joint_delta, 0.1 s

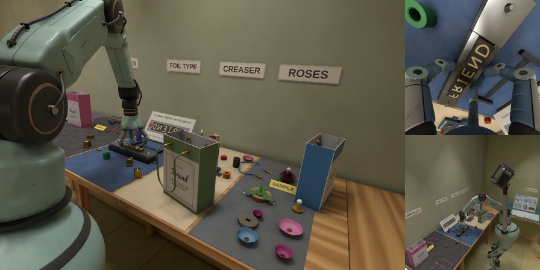R joints -32 46 87 -9 41 39, 462 295 32, 1 -3 -100, 100 -1 1, 51, tips 0 -42 142, 24 17 134, -24 17 136. Torso joints 279. Base. Camera -151 -429 396, 82 49 -31, 53 -85 5

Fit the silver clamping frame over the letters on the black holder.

R500500501499499501485t500515495i497494498m500497499 B500500500
